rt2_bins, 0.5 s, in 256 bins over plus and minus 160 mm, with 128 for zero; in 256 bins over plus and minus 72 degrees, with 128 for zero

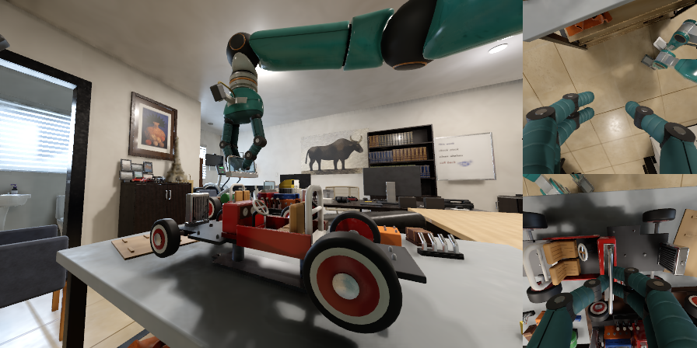R 534 -33 202, 0 0 -100, 63 78 0, 0, tips 0 -7 145, 12 7 146, -12 6 146. L 392 343 216, 0 0 -100, -87 -50 0, 39, tips 0 29 145, 12 -28 147, -12 -28 146. Base. Camera 178 -14 154, 99 -16 7, -16 -99 0

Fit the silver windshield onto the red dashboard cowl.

0 128 128 106 128 128 128 255 128 128 128 128 128 128 128 128 128 128 128 128 128 128 128 174 128 128 128 128 128 128 128 128 128 128 128 128
